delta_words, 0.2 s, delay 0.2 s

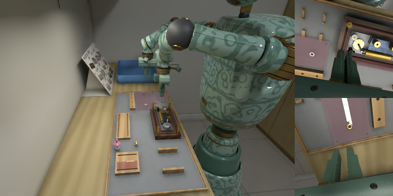R 11 434 1046, 0 100 0, -99 0 -10, 13. L 89 439 820, 1 100 0, 11 -1 -99, 2. Base. Camera 570, 1 49 87, 100 -3 0

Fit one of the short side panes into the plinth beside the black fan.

R right 0 L right 1 down 14 near 1 cw 1 close 2 B500500500
